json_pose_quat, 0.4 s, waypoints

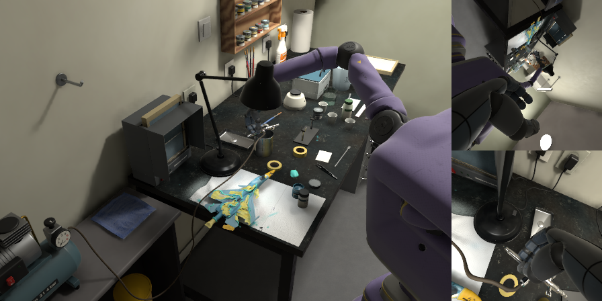R 336 -650 137, -1 52 -85, 18 -84 -52, 4, tips 17 31 105, 26 50 106, 7 50 106. L 578 173 295, -23 -46 86, 45 73 52, 31, tips 16 -17 105, 26 -63 107, 7 -63 107. Camera 905 391 891, -32 -75 -58, -91 40 -2
{"right": {"position": [0.336, -0.650, 0.137], "rotation": [0.272, -0.958, -0.088, -0.017], "gripper": 0.004, "thumb": [0.017, 0.031, 0.105], "index": [0.026, 0.050, 0.106], "middle": [0.007, 0.050, 0.106]}, "left": {"position": [0.578, 0.173, 0.295], "rotation": [0.928, 0.264, -0.053, -0.258], "gripper": 0.031, "thumb": [0.016, -0.017, 0.105], "index": [0.026, -0.063, 0.107], "middle": [0.007, -0.063, 0.107]}}

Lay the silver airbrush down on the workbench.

{"right": {"position": [0.338, -0.652, 0.137], "rotation": [0.331, -0.940, -0.077, -0.007], "gripper": 0.000, "thumb": [0.019, 0.065, 0.086], "index": [0.026, 0.026, 0.090], "middle": [0.007, 0.035, 0.099]}, "left": {"position": [0.578, 0.173, 0.294], "rotation": [0.928, 0.263, -0.053, -0.259], "index": [0.026, -0.064, 0.107], "middle": [0.007, -0.064, 0.107]}}
